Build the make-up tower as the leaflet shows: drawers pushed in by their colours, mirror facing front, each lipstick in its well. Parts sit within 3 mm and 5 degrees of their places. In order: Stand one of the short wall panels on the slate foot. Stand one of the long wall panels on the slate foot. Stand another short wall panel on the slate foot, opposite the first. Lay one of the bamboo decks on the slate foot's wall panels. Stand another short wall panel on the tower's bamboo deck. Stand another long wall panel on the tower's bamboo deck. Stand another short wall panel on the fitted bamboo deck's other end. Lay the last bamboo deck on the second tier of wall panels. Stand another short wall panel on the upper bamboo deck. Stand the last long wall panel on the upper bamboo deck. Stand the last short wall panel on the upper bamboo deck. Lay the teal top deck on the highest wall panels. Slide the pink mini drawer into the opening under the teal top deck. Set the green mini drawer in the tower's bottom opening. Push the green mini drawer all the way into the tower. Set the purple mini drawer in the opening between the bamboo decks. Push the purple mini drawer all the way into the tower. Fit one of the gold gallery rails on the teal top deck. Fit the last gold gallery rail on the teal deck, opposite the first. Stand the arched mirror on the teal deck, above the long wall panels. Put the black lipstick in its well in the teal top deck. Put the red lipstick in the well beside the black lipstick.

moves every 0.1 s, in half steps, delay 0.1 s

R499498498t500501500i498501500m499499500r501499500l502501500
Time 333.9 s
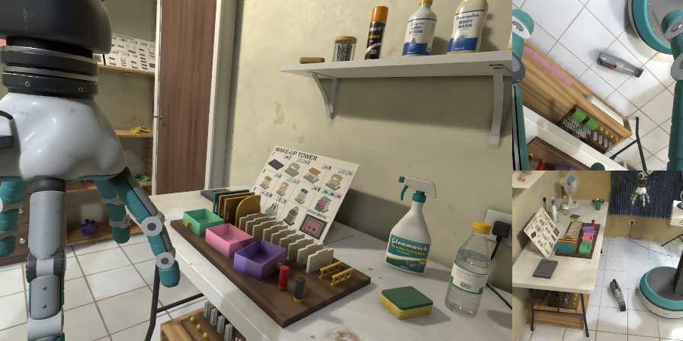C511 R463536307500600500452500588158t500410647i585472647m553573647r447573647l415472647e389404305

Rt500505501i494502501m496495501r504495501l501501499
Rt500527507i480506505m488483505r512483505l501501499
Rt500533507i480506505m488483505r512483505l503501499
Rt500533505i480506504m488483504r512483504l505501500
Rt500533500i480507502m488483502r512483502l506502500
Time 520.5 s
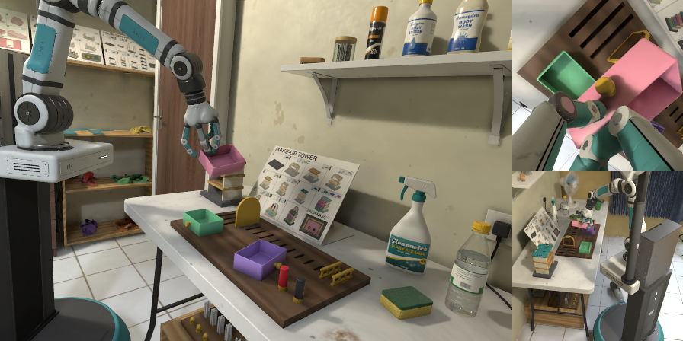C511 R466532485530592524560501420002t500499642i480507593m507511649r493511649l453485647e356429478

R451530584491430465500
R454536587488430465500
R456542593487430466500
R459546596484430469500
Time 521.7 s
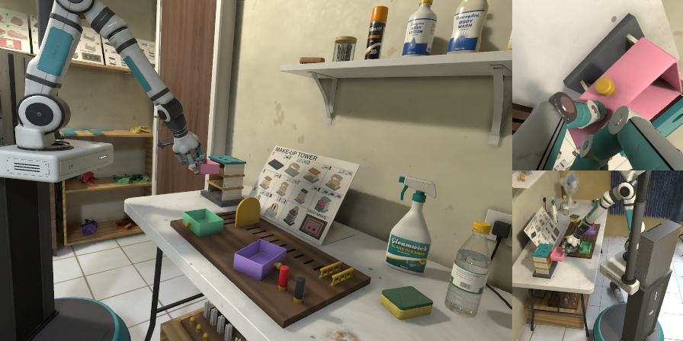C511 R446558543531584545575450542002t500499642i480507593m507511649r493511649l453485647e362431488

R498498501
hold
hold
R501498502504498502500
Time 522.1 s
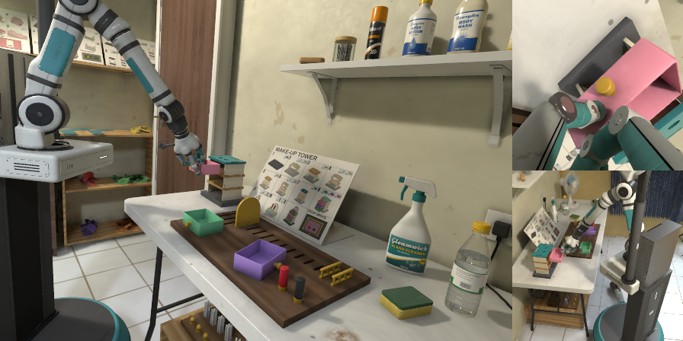C511 R446559544531584545575450543002t500499642i480507593m507511649r493511649l453485647e363431489

R505498506507498502500
R507498508506500500500
R507498505
hold
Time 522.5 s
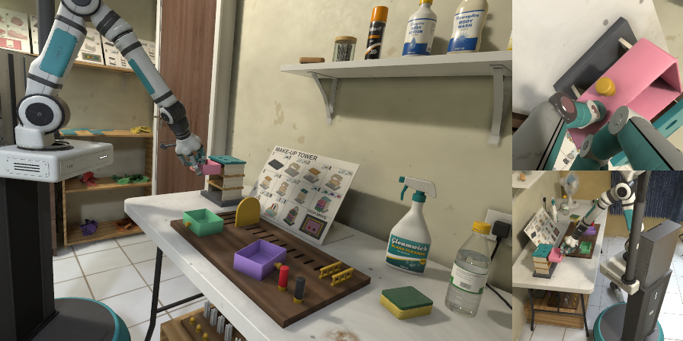C511 R447559546529583548575449542002t500499642i480507593m507511649r493511649l453485647e365432489

hold
hold
R499496498
R503496500500498500500
R505498503
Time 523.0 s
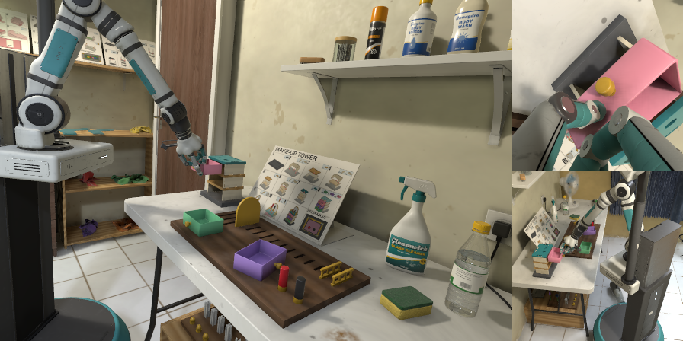C511 R448559546529583548575449542002t500499642i480507593m507511649r493511649l453485647e366432489

R508498506
R509498508
R511496506
R505496503
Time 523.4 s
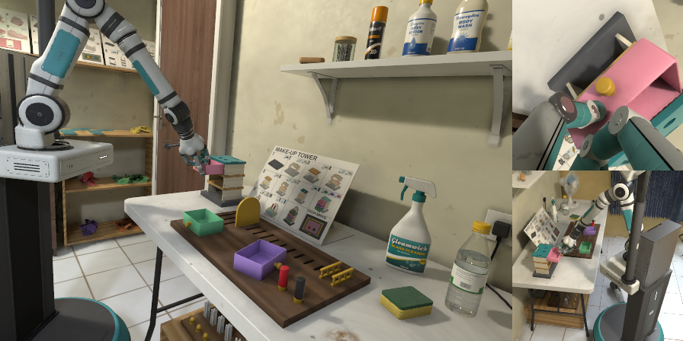C511 R450559548529583548575449543002t500499642i480507593m507511649r493511649l453485647e367433490

hold
hold
hold
R503498503
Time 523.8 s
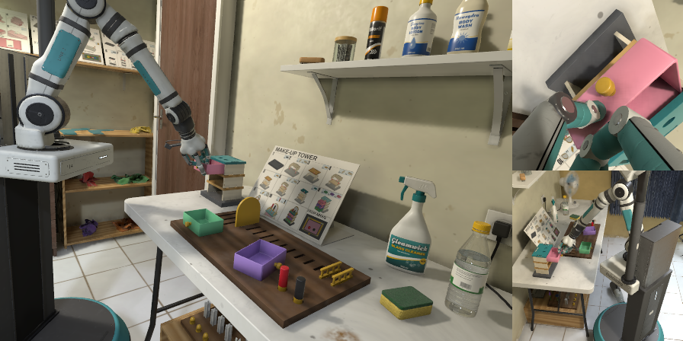C511 R450559548529583548575449543002t500499642i480507593m507511649r493511649l453485647e368433491

R508500506502500499500
R517500514
R524498519502500499500
R530498522
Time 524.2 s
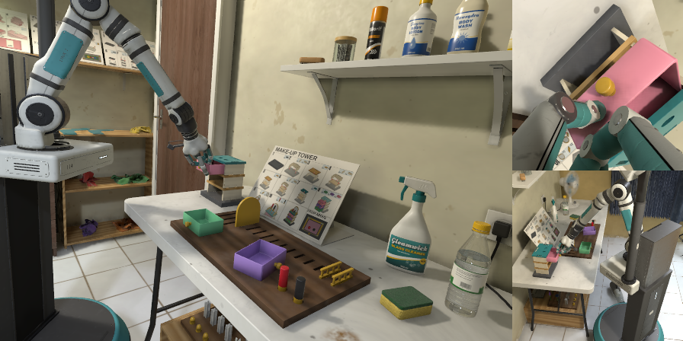C511 R453559551529582548574449543002t500499642i480507593m507511649r493511649l453485647e370434492

R530498522
R522496516
R511496506
R504496502
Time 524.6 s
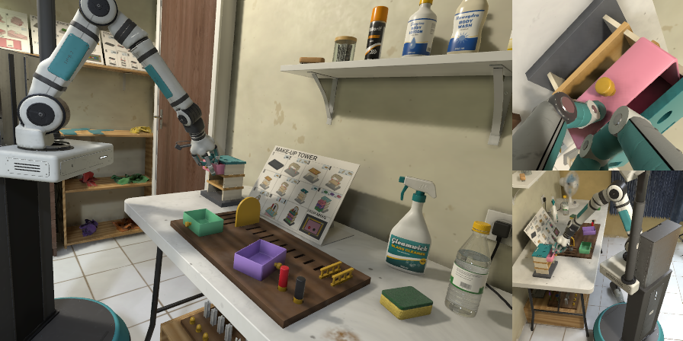C511 R459560555529582548574448543002t500499642i480507593m507511649r493511649l453485647e375436494

hold
R499498498
hold
Rt500494501m502502500r498502500
Rt500487501m503504500r497504500
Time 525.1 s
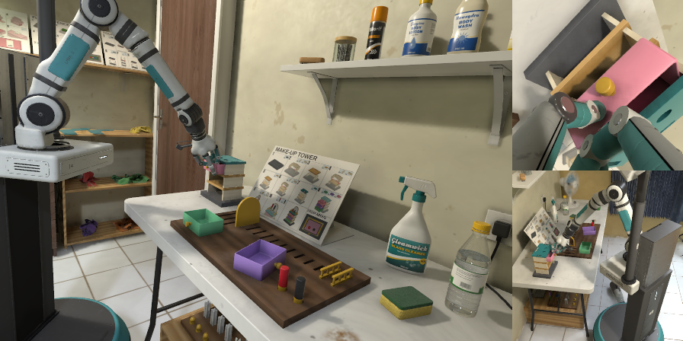C511 R460560555530582549574448543002t500499642i480507593m507511649r493511649l453485647e375436495

Rt500488500m503505500r496505500
Rt500486500
Rt500496502m501501499r499501499
Rt500500504
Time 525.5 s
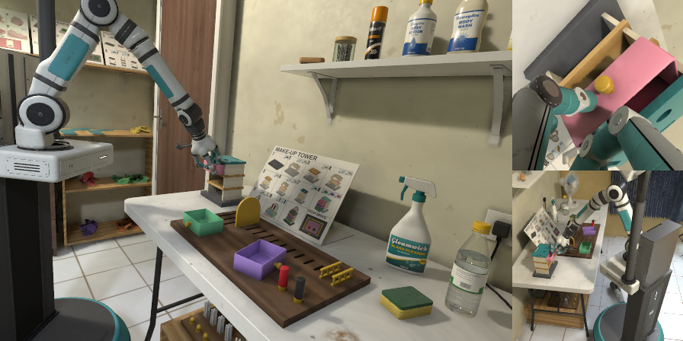C511 R460559555530582549574448542017t500486642i480507593m510515649r490515648l453485647e375436495

hold
Rm501500499r500500499
hold
hold
R489480496
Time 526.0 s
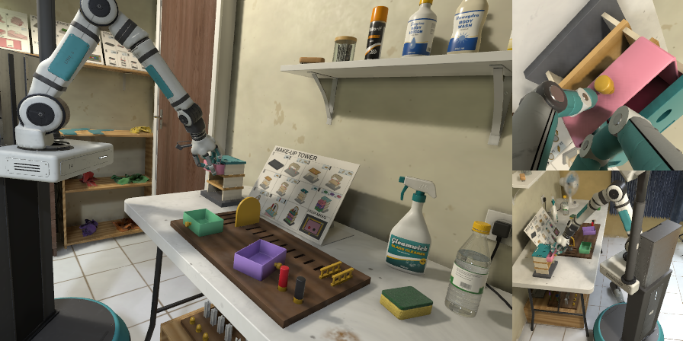C511 R460559555530582549574448542017t500486646i480507593m510514647r490514647l453485647e375436495

R479464494
R467468492
R458486491503502500500
R458506491506504500500
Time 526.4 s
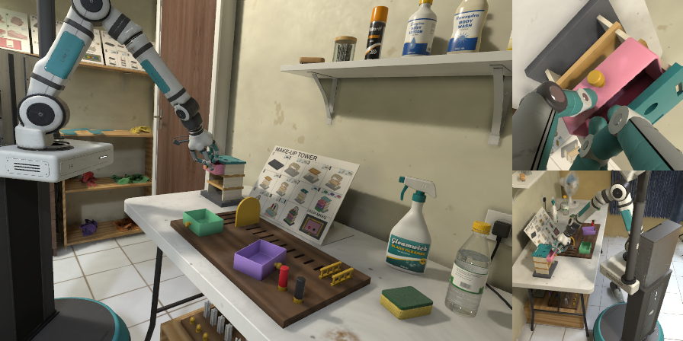C511 R457555555530582549574448542017t500486646i480507593m510515647r490515647l453485647e369433492

R462524493506502500500
R475536495506502500500
R489540496506502500500
R508528506
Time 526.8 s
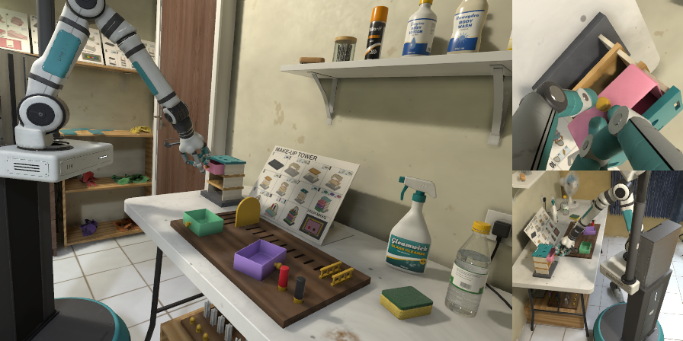C511 R448559553531580551575447539017t500486646i480507593m510515647r490515647l453485647e368433492

R527512519
R531502524
R528500521
R524498516
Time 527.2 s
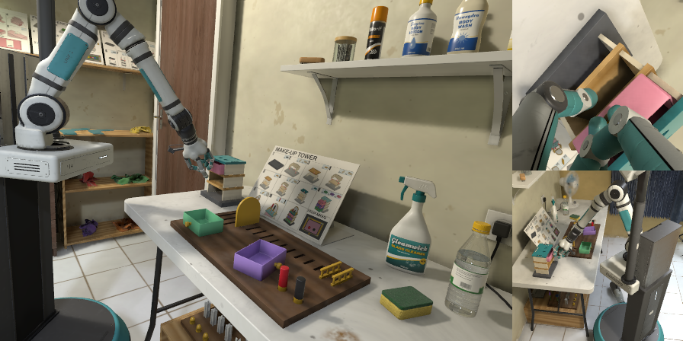C511 R453563557530580552576446538017t500486646i480507593m511514647r490515647l453485647e374436495

R518498511
hold
R500496500
R499496498r499501500
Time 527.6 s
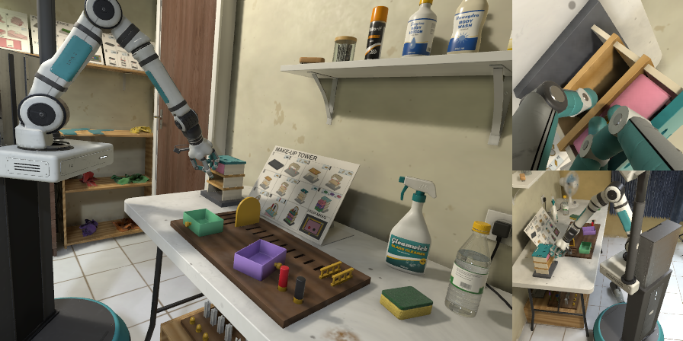C511 R457563560530580552576446538017t500486646i480507593m511514647r490514647l453485647e377437497

hold
R497498497
R488498489m500501500
R476498476
R477496451498502501500r501500500
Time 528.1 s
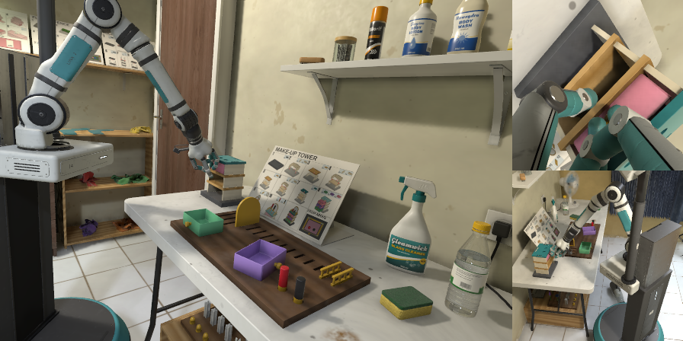C511 R456563559531580552575446538018t500486646i480507593m511514647r489515647l453485647e376437496

R481494426496502501500
R486494401494502500500
R490494384496504498500
R495496375495506497500
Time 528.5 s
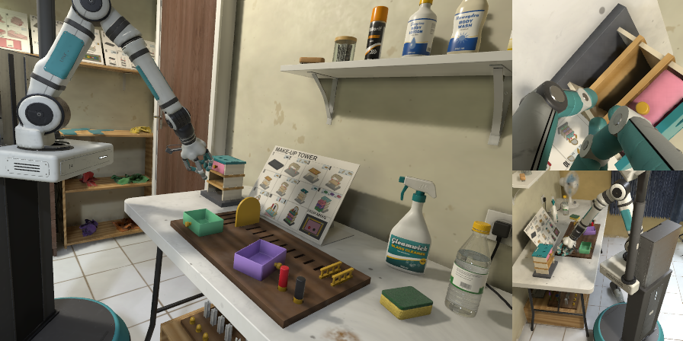C511 R452563544531581550576447538018t500486646i480507593m511515647r489515647l453485647e371434490

R497496371493506498500
R498498369493506498500
R498504369493506498500
R503510371493504498500
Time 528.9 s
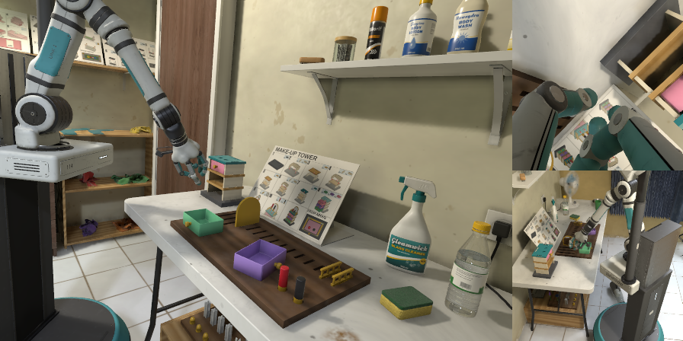C511 R452562516535582546577447537018t500486646i480507593m511515647r490515647l453485647e366431482

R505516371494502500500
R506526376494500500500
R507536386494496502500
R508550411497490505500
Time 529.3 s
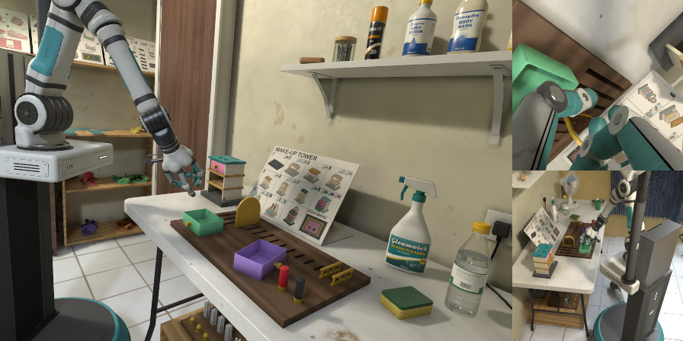C511 R453565489536583542577448537018t500486646i480507593m511515647r490515647l453485647e369432474

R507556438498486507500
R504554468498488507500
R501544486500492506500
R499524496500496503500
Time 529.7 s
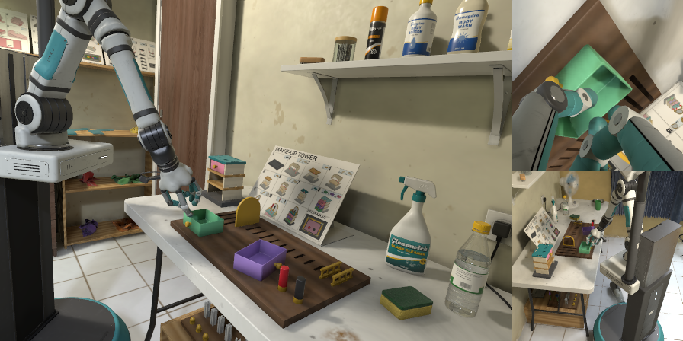C511 R454577475529585544575452545018t500486646i480507593m511515647r490515647l453485647e382439465

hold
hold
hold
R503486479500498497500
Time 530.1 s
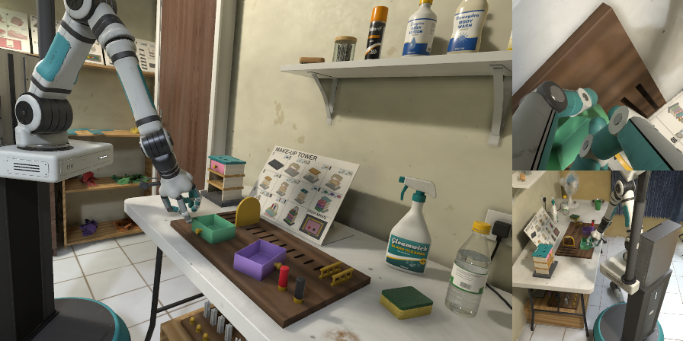C511 R454580474527586544575453546018t500486646i480507593m511515647r490515647l453485647e385441464

R509476455500496497500
R519482442499496498500
R525498444500494500500
R531514460501492502500
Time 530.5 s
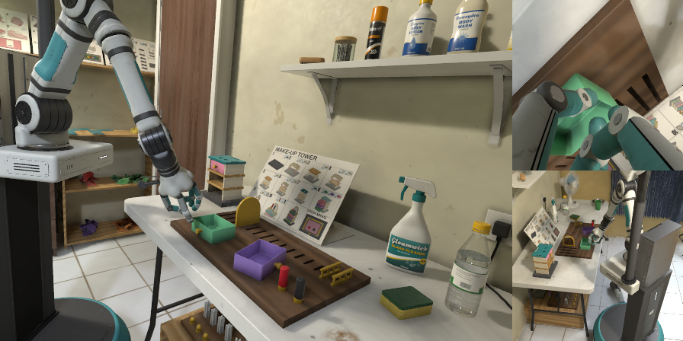C511 R456577467527585545573452548018t500486646i480507593m511515647r490515647l453485647e384441461

R530520477500490503500
R519512492
R504502499
hold
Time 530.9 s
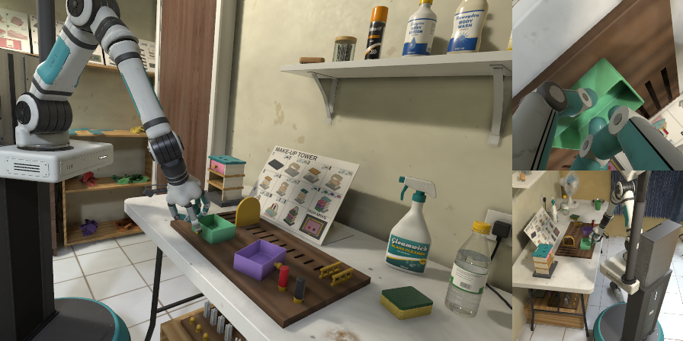C511 R462580461523586546571453552018t500486646i480507593m511515647r490515647l453485647e390446457

hold
R507508508
R513518515500502500500
R510522512
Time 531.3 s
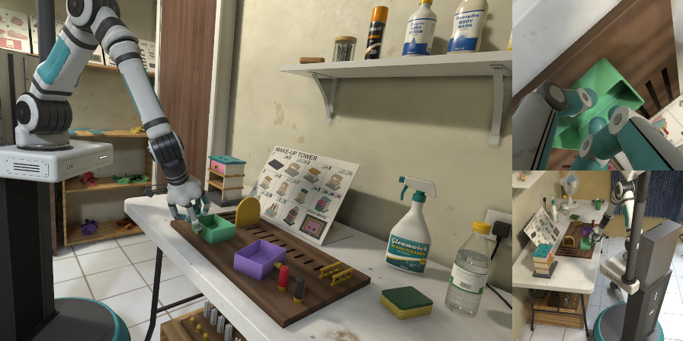C511 R463581461523586546571453552018t500486646i480507593m511515647r490515647l453485647e391447457

R503520503
R497518500
R497516500
R499512498
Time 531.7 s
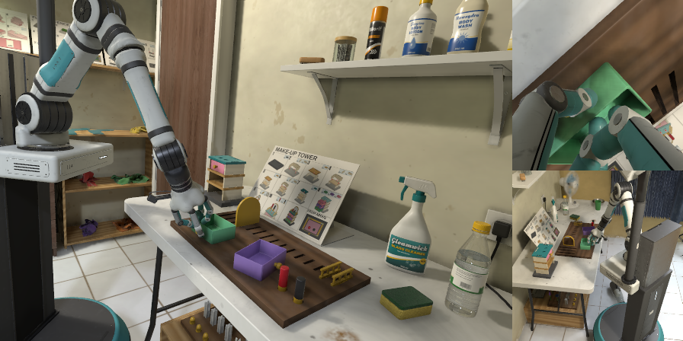C511 R464586463523586546572453551018t500486646i480507593m511515647r490515647l453485647e394449457

R499506498
hold
hold
Rt500509498m495493499r505493499
Rt500515495m495492499r505492499
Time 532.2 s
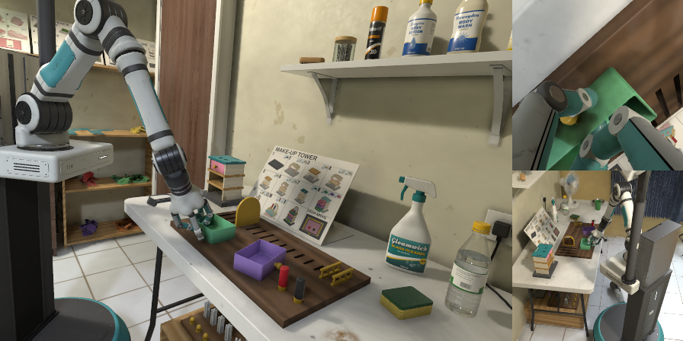C511 R464588463523586546572453551018t500486646i480507593m511515647r490515647l453485647e396451456

Rm494492498r506492498
Rt500510495m493490495r507490496
Rt500513492m492488494r507489495
Rt500516490r507489494
Rm493489494
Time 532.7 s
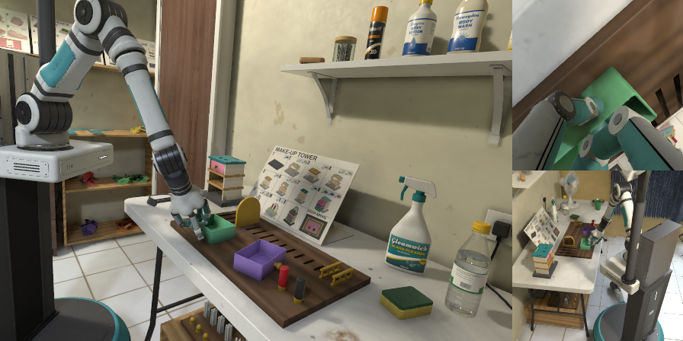C511 R464588463523586546572453551003t500495644i480507593m507510647r493510647l453485647e396450456

Rt500515490
hold
hold
R494486502500502497500
R485474507500506497500
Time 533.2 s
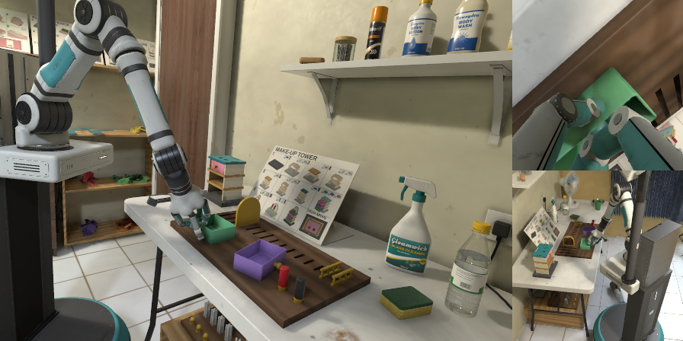C511 R464588463523586546572453551003t500496644i480507593m507510648r494510648l453485647e396450456

R466472524504512499500
R450478546508518501500
R438486575508522501500
R433490600507520502500
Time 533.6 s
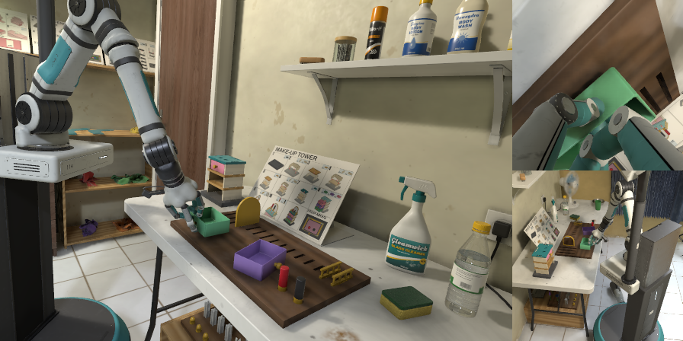C511 R458583468528584546576451544003t500496644i480507593m506510648r493510648l453485647e389445460

R435494614504512505500
R441496619503506503500
R451498621501500502500
R457500624498494501500
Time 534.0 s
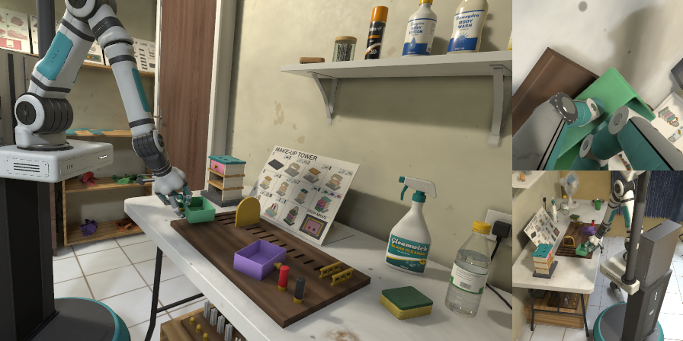C511 R445582492531583545581452534003t500496644i480507593m506510648r493510648l453485647e381438472

R465500628497490500500
R472500630497490497500
R482502629499490496500
R490502630499490496500
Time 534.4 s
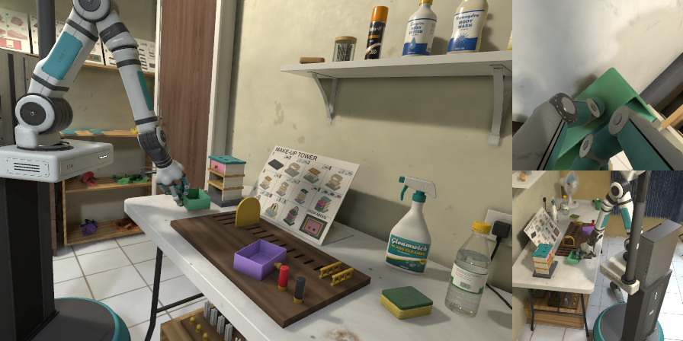C511 R437582520529585545579452539003t500496644i480507593m506510648r493510648l453485647e378436485

R502502619499492496500
R511502604500496494500
R518504577
R519504550503500497500
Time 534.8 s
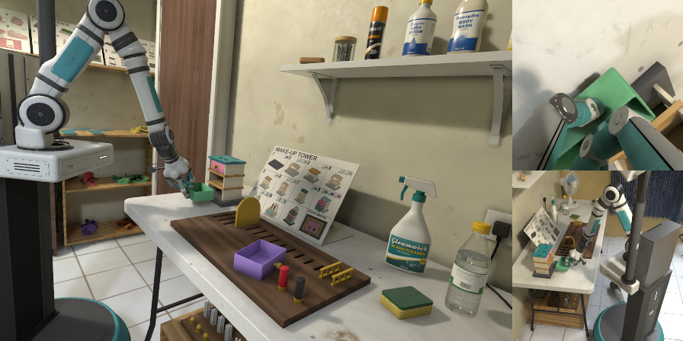C511 R437584546529585545575451544003t500496644i480507593m506510648r493510648l453485647e379439498

R512500524
hold
hold
hold
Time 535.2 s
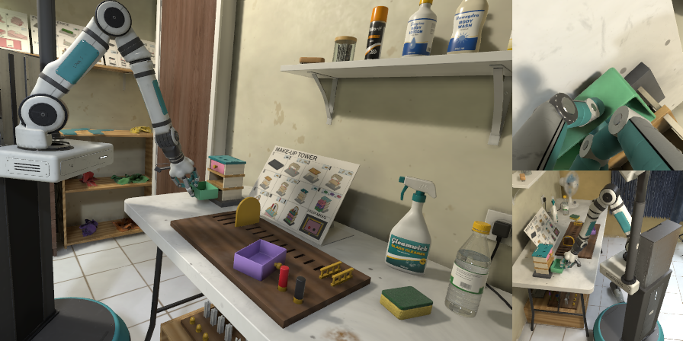C511 R440584553530584545575450543003t500496644i480507593m506510648r493510648l453485647e381441502

hold
hold
R500498497
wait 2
R499496498499500498500
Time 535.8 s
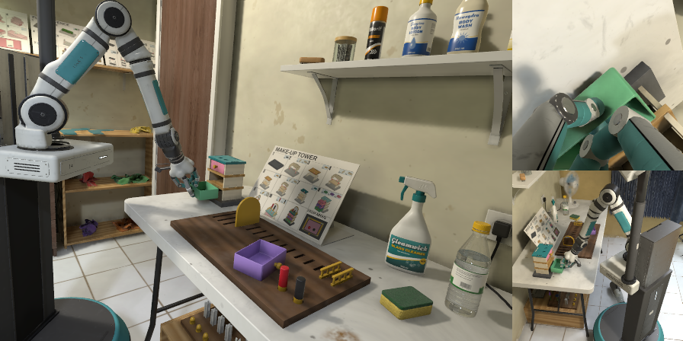C511 R440585553530584546575450543003t500496644i480507593m506510648r493510648l453485647e381441502

hold
hold
R501506504497496503500
R505514506493494504500
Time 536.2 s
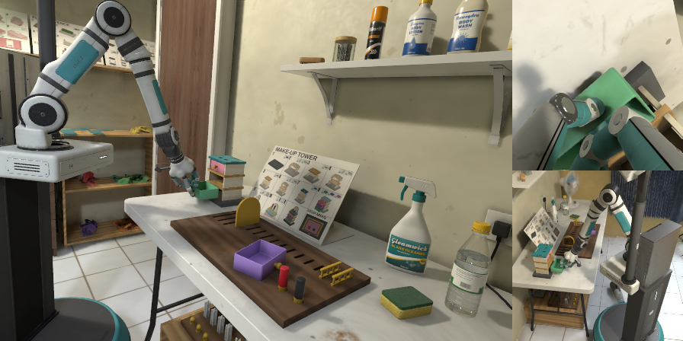C511 R440584553530584545575450544003t500496644i480507593m506510648r493510648l453485647e381441502

R507510505494496502500
R507502505
R507498505500500500500
R508496506
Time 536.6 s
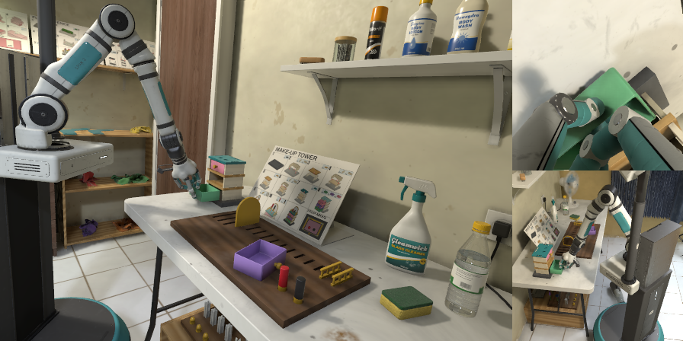C511 R441587554527586543574453548003t500496644i480507593m506510648r493510648l453485647e383442504

R509496508
R509498508
hold
hold
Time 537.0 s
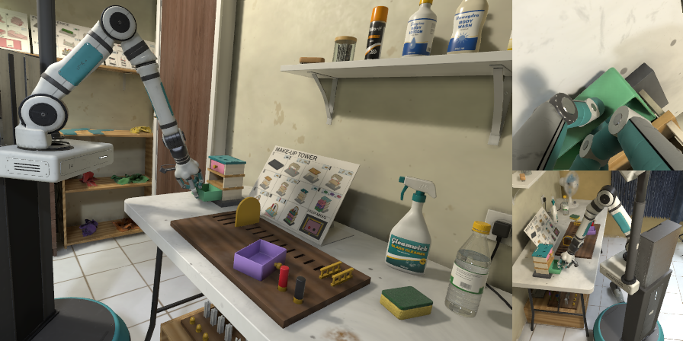C511 R444587556527586543574453548003t500496644i480507593m506510648r493510648l453485647e384443504

R499496498
hold
hold
R504496502502500499500
R511496506503500497500
